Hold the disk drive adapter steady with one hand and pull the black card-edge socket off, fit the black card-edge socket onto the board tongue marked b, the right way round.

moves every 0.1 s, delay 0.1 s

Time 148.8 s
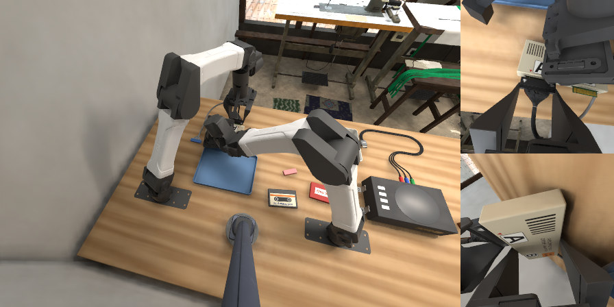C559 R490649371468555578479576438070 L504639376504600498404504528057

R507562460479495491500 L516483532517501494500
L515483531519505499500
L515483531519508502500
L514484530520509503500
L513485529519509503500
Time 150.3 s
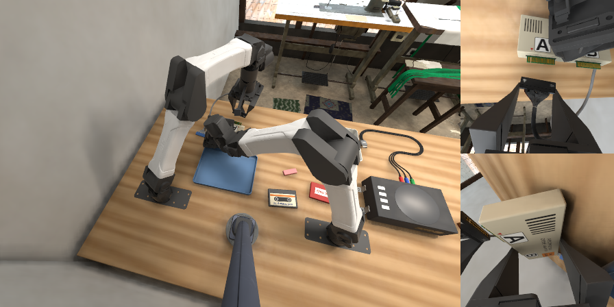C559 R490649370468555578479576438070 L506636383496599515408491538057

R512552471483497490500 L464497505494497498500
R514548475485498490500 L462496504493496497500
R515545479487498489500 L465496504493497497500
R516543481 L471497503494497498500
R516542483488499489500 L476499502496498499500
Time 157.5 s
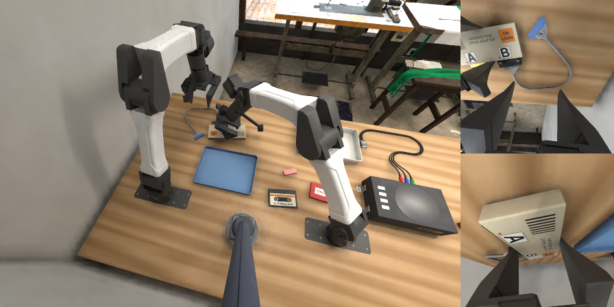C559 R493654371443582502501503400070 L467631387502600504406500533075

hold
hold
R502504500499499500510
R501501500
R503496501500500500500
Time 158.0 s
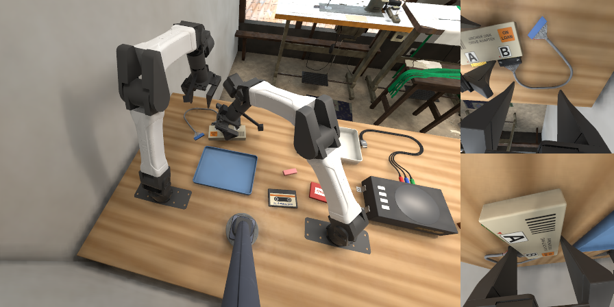C559 R493654371443582499502500400075 L467631387502600504406500533075

R507488502
R511478502
R516468502501500501500
R526462501
R537462498
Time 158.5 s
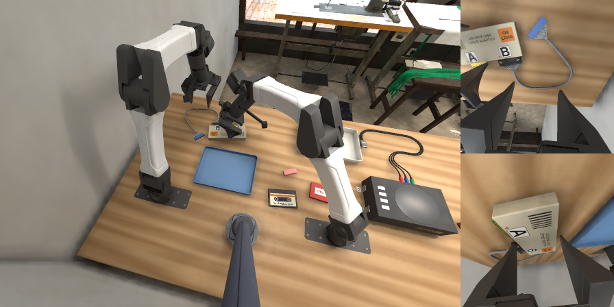C559 R497650371444583498502499400075 L467631387502600504406500533075

R546467495
R549475493500500500500
R541483493
R530489494
R517493495
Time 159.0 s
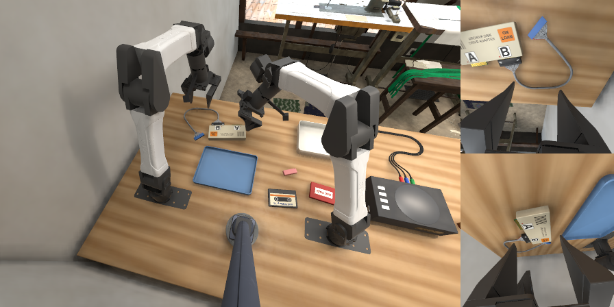C559 R515637369443582500501501400075 L467631387502600504406500533075

hold
hold
hold
R502497499
hold
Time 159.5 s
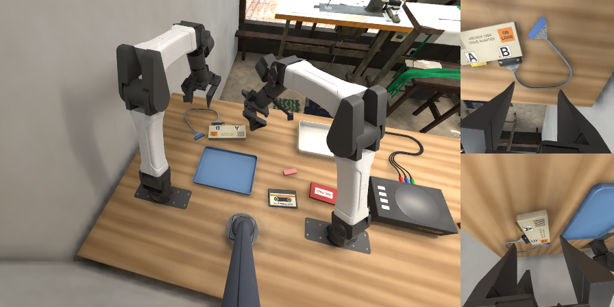C559 R518636369443582500501501400075 L467631387502600504406500533075

hold
hold
hold
hold
hold
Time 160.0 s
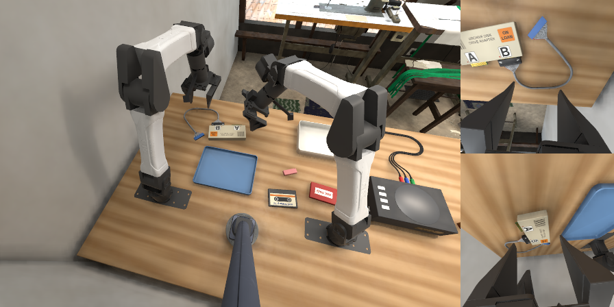C559 R518636369443582500501501400075 L467631387502600504406500533075

done
